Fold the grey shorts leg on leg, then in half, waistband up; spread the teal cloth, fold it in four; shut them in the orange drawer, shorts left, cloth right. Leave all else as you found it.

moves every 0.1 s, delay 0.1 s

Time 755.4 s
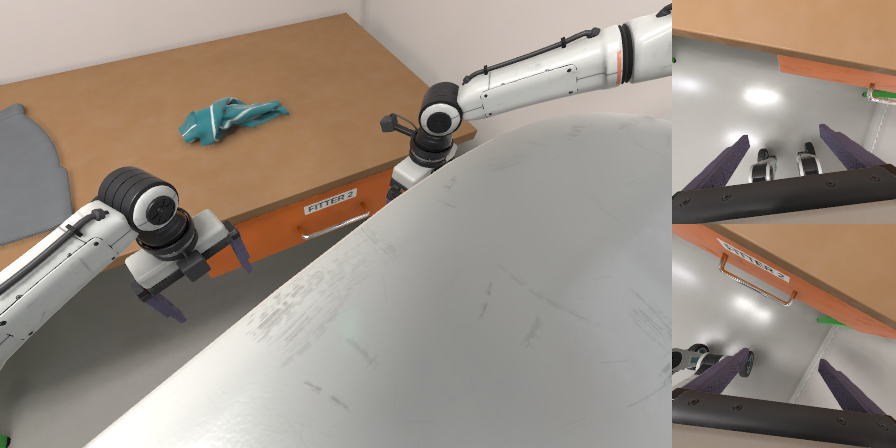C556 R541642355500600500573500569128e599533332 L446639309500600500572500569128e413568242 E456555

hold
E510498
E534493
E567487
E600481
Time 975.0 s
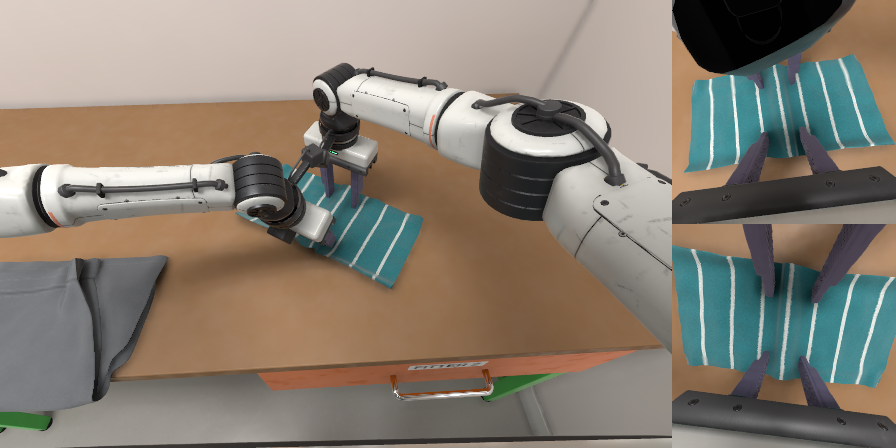C553 R504632370504600508413500549053e545548306 L491631345520591537588500452056e408555297 E499553

hold
hold
hold
R501505500500500500493 L499505500500500500493
hold
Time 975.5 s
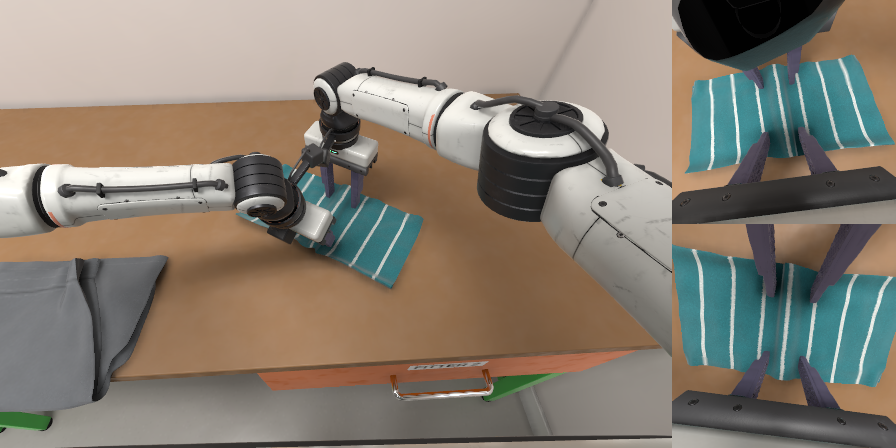C553 R504632370504600507413500549053e544548306 L492631345520591537588500452053e408555297 E499553

hold
R501505500500500499504 L498505500499500501500
hold
hold
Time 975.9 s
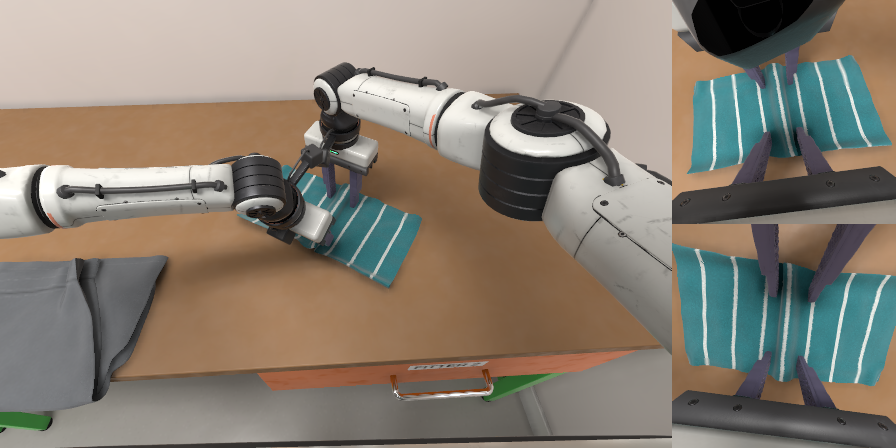C553 R504632370504600508413500549046e545548306 L491631345521590537587500452046e408555296 E499553

R501505499499500500496 L499506500499500501496
hold
R500504500500500500495 L498505500499500500496
R500505500
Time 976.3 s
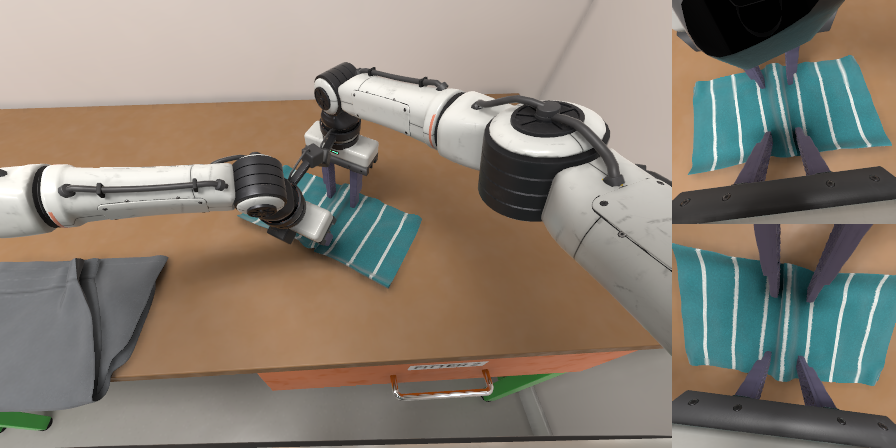C553 R504632370504600507413500549044e545548306 L492631345521591537587500451042e408555296 E499553

hold
L499505499500500501500
R501505500500500499494 L499505499500500501494
hold
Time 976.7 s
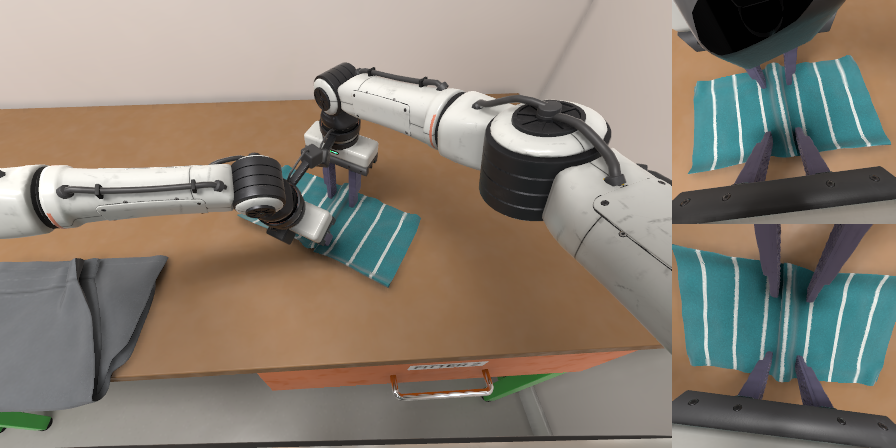C553 R504632370504600507413500549037e545548306 L491631345521590538587500451042e408555296 E499553

R501504499
R501504499499500500500 L499506500
hold
R500505500 L498505500
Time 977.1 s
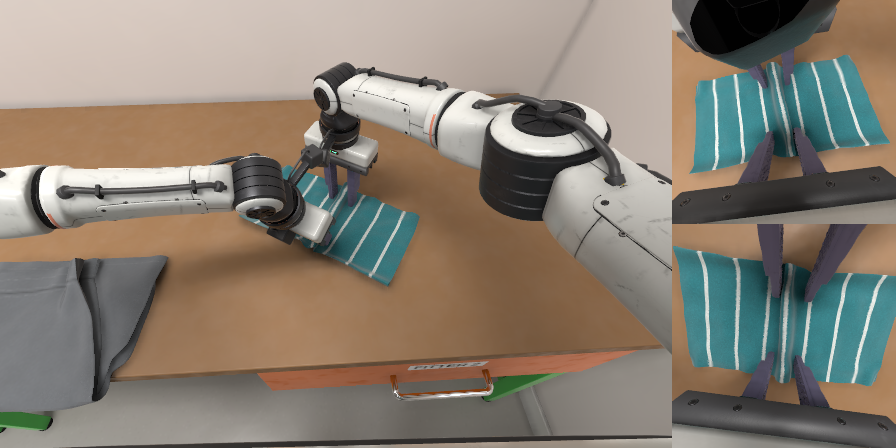C553 R504632370504600507413500549036e545548306 L492631345521590538587500451036e408555296 E499553

R500505500500500500495 L498505500499500501494
hold
R501505499
hold
